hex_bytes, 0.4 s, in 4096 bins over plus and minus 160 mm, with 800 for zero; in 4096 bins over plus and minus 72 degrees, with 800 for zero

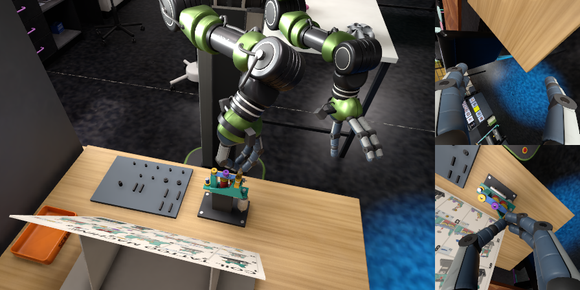R 52 479 403, 6 100 2, 89 -6 45, 0, tips 0 -10 144, 12 5 145, -12 8 146. L 343 525 480, 20 72 -66, -21 70 69, 126, tips 0 75 145, 12 -74 147, -12 -74 147. Base. Camera 1533, 1 72 69, 100 -1 0

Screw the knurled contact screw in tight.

8027FF7F18077EA974EC280076A83480088E81E80087F81C800800800800800800000800800800800800800800800800800800800
